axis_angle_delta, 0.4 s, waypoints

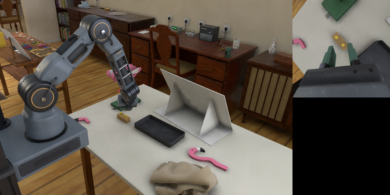R 509 47 887, 31 53 -79, 83 -55 -5, 35. Base. Camera -228 -827 1556, 63 62 -47, 70 -71 1

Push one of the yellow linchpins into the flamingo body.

position: 1.5 2.4 -5.5; rotation: -0.74 -0.27 0.62 3.6
base: 0.0 0.0 0.0
